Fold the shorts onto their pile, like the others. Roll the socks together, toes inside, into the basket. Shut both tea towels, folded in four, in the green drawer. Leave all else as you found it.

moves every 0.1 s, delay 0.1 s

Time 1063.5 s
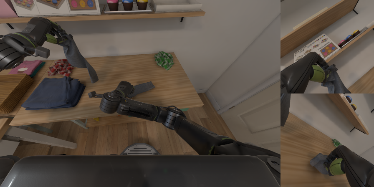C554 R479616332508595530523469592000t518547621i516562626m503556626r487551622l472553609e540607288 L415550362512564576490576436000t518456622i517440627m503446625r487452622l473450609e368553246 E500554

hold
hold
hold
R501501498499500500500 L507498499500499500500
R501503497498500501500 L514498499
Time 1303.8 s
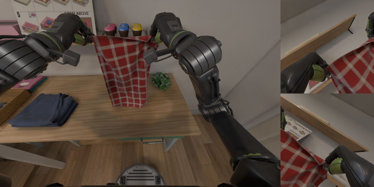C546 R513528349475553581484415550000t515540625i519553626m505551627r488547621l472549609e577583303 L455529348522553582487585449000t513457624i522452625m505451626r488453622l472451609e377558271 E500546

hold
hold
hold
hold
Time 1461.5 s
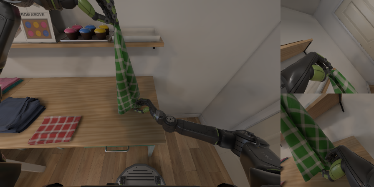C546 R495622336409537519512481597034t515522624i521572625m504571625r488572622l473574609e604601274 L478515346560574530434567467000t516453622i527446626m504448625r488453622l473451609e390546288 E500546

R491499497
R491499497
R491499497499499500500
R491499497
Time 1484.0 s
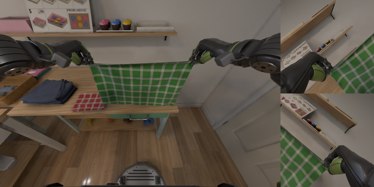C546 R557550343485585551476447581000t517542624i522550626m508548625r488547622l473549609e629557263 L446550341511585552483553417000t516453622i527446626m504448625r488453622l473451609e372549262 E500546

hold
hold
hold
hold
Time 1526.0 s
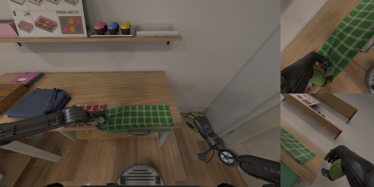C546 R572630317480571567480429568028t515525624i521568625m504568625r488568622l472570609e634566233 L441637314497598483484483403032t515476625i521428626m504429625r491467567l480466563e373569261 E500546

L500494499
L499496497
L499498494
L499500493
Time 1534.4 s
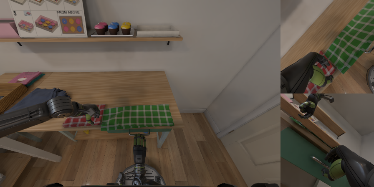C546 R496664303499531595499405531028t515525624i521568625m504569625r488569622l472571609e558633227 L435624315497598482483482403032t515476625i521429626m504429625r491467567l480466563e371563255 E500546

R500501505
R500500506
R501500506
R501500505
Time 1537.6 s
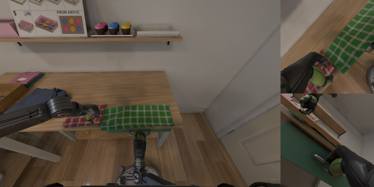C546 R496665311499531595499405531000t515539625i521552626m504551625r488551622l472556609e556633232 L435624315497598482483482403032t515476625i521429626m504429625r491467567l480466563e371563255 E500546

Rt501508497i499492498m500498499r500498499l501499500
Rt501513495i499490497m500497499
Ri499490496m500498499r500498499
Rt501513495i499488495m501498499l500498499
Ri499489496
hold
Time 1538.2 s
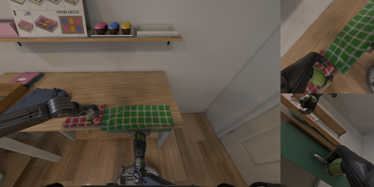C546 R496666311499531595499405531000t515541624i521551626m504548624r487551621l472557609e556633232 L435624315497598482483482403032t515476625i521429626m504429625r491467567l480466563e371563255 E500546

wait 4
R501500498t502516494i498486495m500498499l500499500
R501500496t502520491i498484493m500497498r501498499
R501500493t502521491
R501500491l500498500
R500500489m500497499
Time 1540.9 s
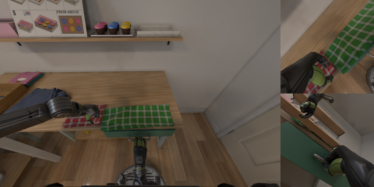C546 R496665302499531595499405531000t516541624i523550625m504547624r488551621l472556610e558633227 L435624315497598482483482403032t515476625i521429626m504429625r491467567l480466563e371563255 E500546

B497500500
Rt500520492i496485494m500497498r500498499l502495498 B495500500
B494500500
B492500500
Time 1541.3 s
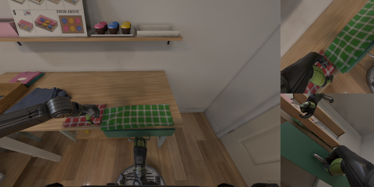C546 R496665301499531595499405531000t516541624i524552626m504547624r488551621l473556609e558633227 L435624315497598482483482403032t515476625i521429626m504429625r491467567l480466563e371563255 E500546

B491500500
B489500500
Rt501521491i495483493l502497499 B488500500
B487499500
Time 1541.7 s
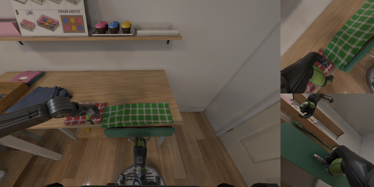C546 R496665302499531595499405531000t516540624i524552626m504546623r488551621l473556609e558633227 L435624315497598482483482403032t515476625i521429626m504429625r491467567l480466563e371562255 E500546

Ri494482492m500498499 B486499500
Rt500521491i492481491 B485500500
B484500500
Ri497484493m501497498 B484500500
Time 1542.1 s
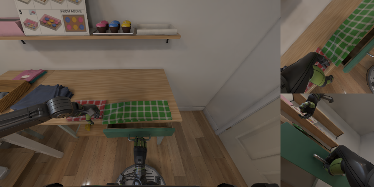C546 R496665302499531595499405531000t516541624i521551626m504547624r488551621l473556609e558633226 L435624315497598482483482403032t515476625i521429626m504429625r491467567l480466563e371563254 E500546

B483500500
Ri499486494 B483500500
Ri501486495m500498499l501497499 B484499500
B485499500
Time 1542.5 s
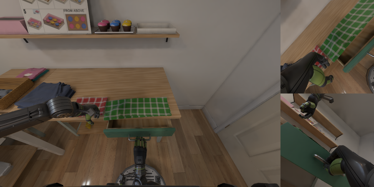C546 R496665302498531595499405531000t515541624i518552626m505547624r488551621l472556609e558633227 L435624315497598482483482403032t515476625i521429626m504429625r491467567l480466563e371563255 E500546

B485500500
Ri500484493 B485500500
B486500500
Ri497483493l500496499 B487500500
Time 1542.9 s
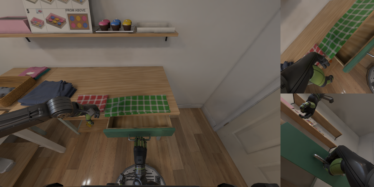C546 R496665302499531595499405531000t516541624i525551626m504547624r488551621l473556609e558633227 L435624315497598482483482403032t515476625i521429626m504429625r491467567l480466563e371563255 E500546

Ri493483492l500496499 B489500501
Ri495483492 B490499501
Ri500485494 B492499500
B493500499
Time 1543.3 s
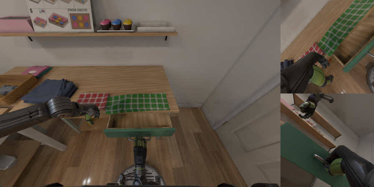C546 R496665302499531595499405531000t515541624i523551626m504547624r488551621l472556610e558633227 L435624315497598482483482403032t515476625i521429626m504429625r491467567l480466563e371563255 E500546

Ri496484493l501495498 B495500500
Ri494482491l501495498 B497500500
hold
Ri496484493l501496499
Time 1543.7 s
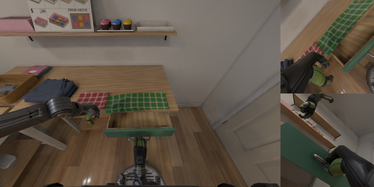C546 R496665302498531595499405531000t515541624i522550625m504547624r488551621l472556609e558633227 L435624315497598482483482403032t515476625i521429626m504429625r491467567l480466563e371563255 E500546

Rt503520491i499487495
hold
hold
hold
R501499499500500500500
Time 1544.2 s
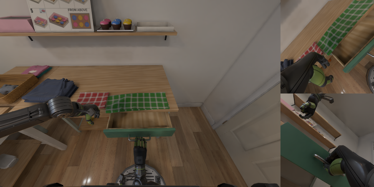C546 R496665301498531595499405531000t515541624i521552626m504547624r488551621l472556609e558633227 L435624315497598482483482403032t515476625i521429626m504429625r491467567l480466563e371563255 E500546

hold
B498500500
B496500500
B495500500
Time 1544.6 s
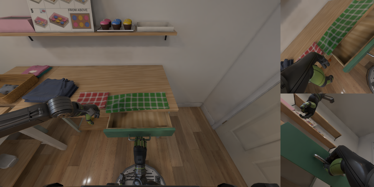C546 R496665302499531595498405531000t515541624i520552626m504547624r488550621l472555609e558633227 L435624315497598482483482403032t515476625i521429626m504429625r491467567l480466563e371563255 E500546

B493500500
R501499498500500500500 B501500500
hold
hold
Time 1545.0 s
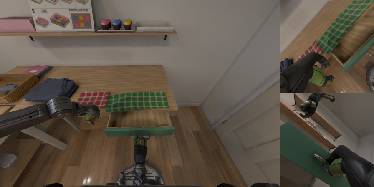C546 R496665304499531595498405531000t515541624i520551626m504546624r488550621l472555609e558633229 L435624316497598483483482403032t515476625i521429626m504429625r491467567l480466563e371563256 E500546

hold
hold
Rt502520492r500500501l501496499
hold
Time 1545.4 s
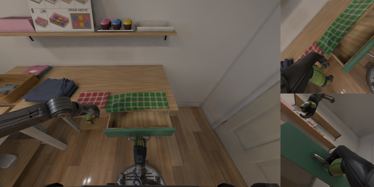C546 R496665303499531595498405531000t515541624i520551626m504546623r488550621l472555609e558633228 L435624315497598482483482403032t515476625i521429626m504429625r491467567l480466563e371563255 E500546

hold
Rt503520492r500497499
hold
R501499500500500500500
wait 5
B499500500
B498500500
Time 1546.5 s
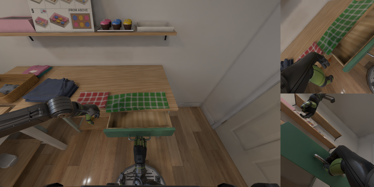C546 R496665303499531595497405531000t516540624i520551626m504546623r488548621l472554609e558633228 L435624315497598482483482403032t515476625i521429626m504429625r491467567l480466563e371563255 E500546

B496500500
B494500500
B492500500
B491500500
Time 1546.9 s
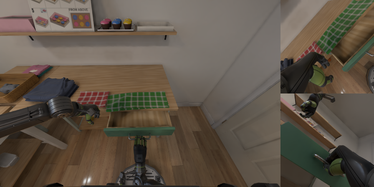C546 R496665304499531595497405531000t516540624i520551626m504546623r487549622l472554609e558633228 L435624315497598482483482403032t515476625i521429626m504429625r491467567l480466563e371563255 E500546

Rt502520492r501497498l500495498 B489499500
B488499500
B487500500
B486500500
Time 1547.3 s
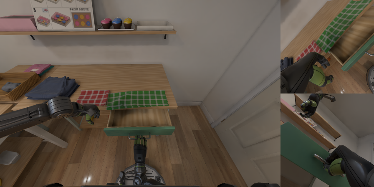C546 R496665304499531595497405531000t516540624i520551626m504546623r488549621l471554609e558633228 L435624315497598482483482403032t515476625i521429626m504429625r491467567l480466563e371563255 E500546

Ri499487495r500498499l501495499 B485500500
B485500500
Rt501520492 B484500500
B483499501
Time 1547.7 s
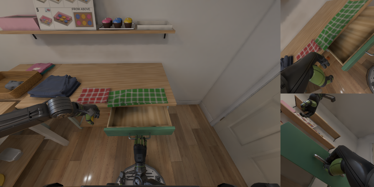C546 R496665304499531595497405531000t516540624i520552626m504546623r487549622l471554610e558633229 L435624315497598482483482403032t515476625i521429626m504429625r491467567l480466563e371563255 E500546

B483499501
B484500500
B484500500
B484500500
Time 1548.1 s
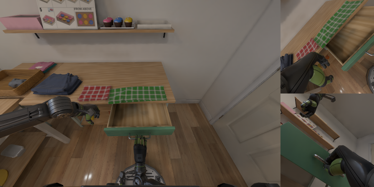C546 R496665304499531595497405531000t515540624i520552626m504546623r487549622l471554610e558633229 L435624315497598482483482403032t515476625i521429626m504429625r491467567l480466563e371563256 E500546

B484499500
B485499500
B486500500
B487500500
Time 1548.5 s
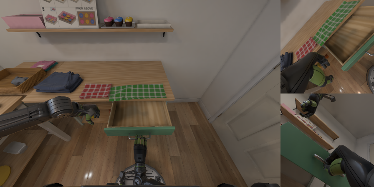C546 R496665304499531595497405531000t515540624i520552626m504546623r487549622l471554610e558633229 L435624315497598482483482403032t515476625i521429626m504429625r491467567l480466563e371563255 E500546

B488500500
B490500500
Rt501521492l502494498 B491500500
B493499500
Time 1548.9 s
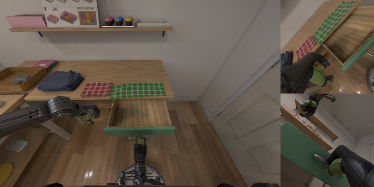C546 R497665304499531595497405531000t515540624i520552626m504546623r487549622l471553610e558633229 L435624315497598482483482403032t515476625i521429626m504429625r491467567l480466563e371563255 E500546

R500500492 B494500500
B495500500
hold
hold
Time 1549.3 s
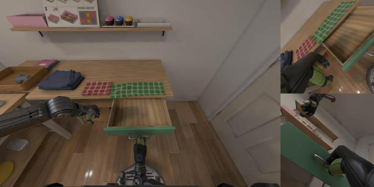C546 R496665304499531595497405531000t515540624i520551626m504546624r487549622l471553610e558633228 L435624315497598482483482403032t515476625i521429626m504429625r491467567l480466563e371563255 E500546

hold
hold
R501499500500500500500t500511496i500493498m500499499r500499500l501497499
R501499501t500499500i500501500m500500501r500500501l501500500
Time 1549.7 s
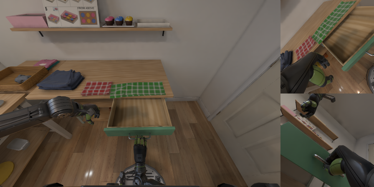C546 R496665304499531595497405531000t515540624i520551626m504546623r487549622l471553610e558633228 L435624315497598482483482403032t515476625i521429626m504429625r491467567l480466563e371563255 E500546

Rt500498500i500502500m500503500r500503500l500502500
R501500501t500497500i499507501m500505500r500505500l500505500
Rt500491499i499512500m500514501r500511499l500512500
Rt500484499i500520498m500518501r500514500l500517499
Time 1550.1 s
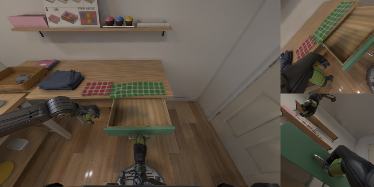C546 R496665305499531595497405531002t515536625i519554627m504550623r487553622l472557610e558633229 L435624315497598482483482403032t515476625i521429626m504429625r491467567l480466563e371563255 E500546

Rt500490499i501515498m500515501r500510500l501512499
Rt500496500i502507499m500509501r500510500
Rr500506500
R500499500i501498500
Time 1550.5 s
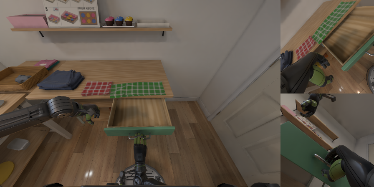C546 R496665305499531595497405531030t515524624i521571625m504568625r487567621l473571609e558633229 L435624315497598482483482403032t515476625i521429626m504429625r491467567l480466563e371563255 E500546

hold
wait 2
R501498495
R501496491
R501496489
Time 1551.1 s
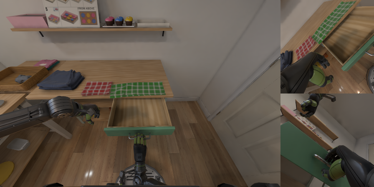C546 R496665305499531595497405531029t515524624i521569625m504569625r487569621l473571609e558633229 L435624315497598482483482403032t515476625i521429626m504429625r491467567l480466563e371563255 E500546

R501496489
R501496489
R502497490
R501498494
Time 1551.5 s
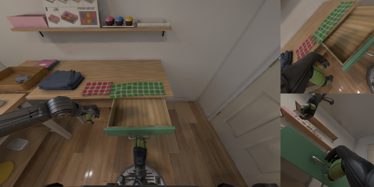C546 R496663300499531595497405531029t515524624i521569625m504569625r487569621l473571609e560633226 L435624315497598482483482403032t515476625i521429626m504429625r491467567l480466563e371563255 E500546

R501499497
hold
hold
R501488499496498501500t500494500i500506500m500507500r500507500l500507500 L508497506500505500500t500506500i500496500m500495500r499499519l501500514
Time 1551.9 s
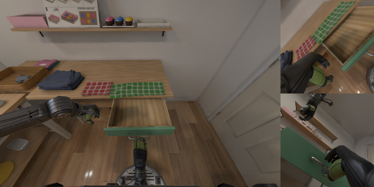C546 R496663298499531595497405531029t515524624i521569625m504569625r487569621l473571609e560633225 L435624315497598482483482403032t515476625i521429626m504429625r491467567l480466563e371563255 E500546

R501476498491497501500t500488500i500512500m500513500r500512500l500513500 L515495512501509499500t500512500i500490500m500489500r497463552l496480541
R502470497488497501500i500511500r500511500 L519494514501511499500r496452550l491454543
R503470497488497501500l500505500 L519495514501511499500m500495500r498457527l491454526
R504474500487496500500l500501500 L518495514501511499500l497475506
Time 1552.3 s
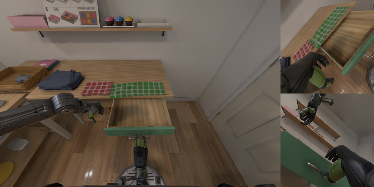C546 R496654297495544590497410544052t515514624i521580625m504581625r487581622l473583609e570631218 L441623320496599483471483406052t515486625i521419626m504419625r487429620l474435608e373565262 E500546

R506477503486495499500 L516496514501511499500r500494501l501490500
R507477505486494498500 L516496514501510499500l501495499
R507478504486494498500 L517496513502510499500
R507478504486495498500 L518495513502510499500
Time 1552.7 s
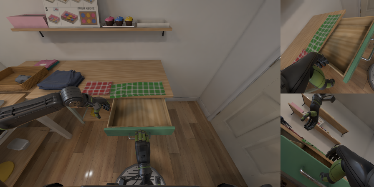C546 R498646298490560579491420559054t515512624i521581625m504582625r487582622l473584609e575629213 L447622326496599485458485411054t515488625i521419626m504419625r487419622l473418610e376566268 E500546

R507478505486495498500 L517495513501510499500l500499500
R507478506485495498500 L517496513501511499500
R506480506485494497500 L517496513501511499500
R504484509488492496500 L517497513501510499500
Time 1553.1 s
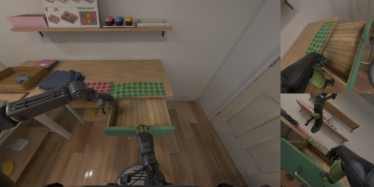C546 R500637300486576564484435574054t515512624i521581625m504582625r487582622l473584609e576628210 L454620332495599488444487418054t515488625i521419626m504419625r487418622l473416609e380567275 E500546

R503487513490490496500 L516498513501510499500
R503489515491490496500 L516499512501510499500
R503489515491490495500 L517499512501510498500
R502489515490490495500 L516498512502510498500
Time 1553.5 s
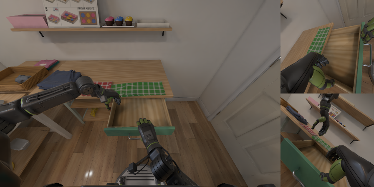C546 R501631304484586549470449580054t515512624i521581625m504582625r487582622l473584609e578630223 L461620337495599490432489428054t515488625i521419626m504419625r487418622l473416609e385569281 E500546

R502489515490490496500 L516498512502510499500e512499514
R502489515491490496500 L516498512501510499500
R502489514491489496500 L516498512501510499500
R502489514491489496500 L516498512501510499500
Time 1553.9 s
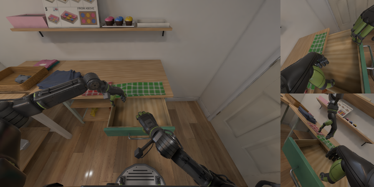C546 R502627311484593532452464580054t515512624i521581625m504582625r487582622l473584609e580628247 L468619344496600492420492441054t515488625i521419626m504419625r487418622l473416609e392570288 E500546

R502489515491490495500 L516498512501510499500
R501489515491490495500 L516498512501509499500
R500489514491489496500 L515499511502509499500
R499493512494488497500 L514500510502509499500
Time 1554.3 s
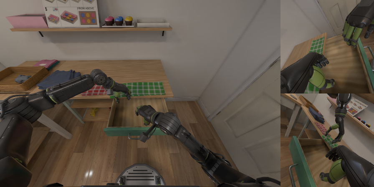C546 R503623317487597519440477576054t515512624i521581625m504582625r487582622l473584609e580624261 L474619349496600494413493451054t515488625i521419626m504419625r487418622l473416609e397570293 E500546

R498496511497487497500 L512500508501508499500
R497499510499486497500 L512500508501507499500
R496499511499486498500 L512500508501507499500
R496499511499486498500 L511501508501507500500
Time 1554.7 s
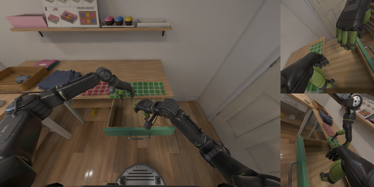C546 R502622322490599510425485564054t515512624i521581625m504582625r487582622l473584609e581618271 L480620353497600496407496462054t515488625i521419626m504419625r487418622l473416609e403572297 E500546

R496499511499486498500 L511501508501507500500
R496500510499486498500 L512501509501507499500
R496499510499485498500 L512500509501507499500
R496499511499485497500 L511500508501507499500
